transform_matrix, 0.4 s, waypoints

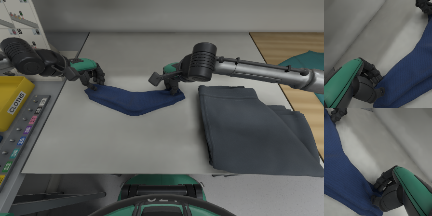R 473 -33 822, -1 0 -100, 93 38 -1, 17, tips 15 30 124, 21 62 125, 4 62 125, -12 62 122, -28 65 109. L 492 246 823, -1 0 -100, -90 43 1, 16, tips 14 -31 125, 21 -62 125, 4 -62 125, -13 -62 122, -27 -64 109. Base. Head 0 48. Camera 162 0 1210, 51 0 -86, 0 -100 0
right matrix: -0.379 0.925 -0.013 0.473 0.925 0.379 -0.005 -0.033 0.000 -0.014 -1.000 0.822; gripper: 0.017; thumb: 0.015 0.030 0.124; index: 0.021 0.062 0.125; middle: 0.004 0.062 0.125; ring: -0.012 0.062 0.122; little: -0.028 0.065 0.109
left matrix: -0.428 -0.904 -0.006 0.492 -0.904 0.428 0.001 0.246 0.001 0.006 -1.000 0.823; gripper: 0.016; thumb: 0.014 -0.031 0.125; index: 0.021 -0.062 0.125; middle: 0.004 -0.062 0.125; ring: -0.013 -0.062 0.122; little: -0.027 -0.064 0.109
base: 0.000 0.000 0.000
head: -0.001 0.837

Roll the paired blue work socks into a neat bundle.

right matrix: -0.379 0.925 -0.012 0.478 0.925 0.379 -0.004 -0.031 0.001 -0.013 -1.000 0.821; gripper: 0.029; thumb: 0.015 0.023 0.124; index: 0.021 0.071 0.125; middle: 0.004 0.070 0.125; ring: -0.012 0.071 0.122; little: -0.028 0.073 0.109
left matrix: -0.428 -0.904 -0.005 0.497 -0.904 0.428 0.001 0.244 0.001 0.005 -1.000 0.823; gripper: 0.028; thumb: 0.015 -0.024 0.125; index: 0.021 -0.070 0.125; middle: 0.004 -0.070 0.125; ring: -0.013 -0.071 0.122; little: -0.027 -0.072 0.109
head: 0.000 0.838
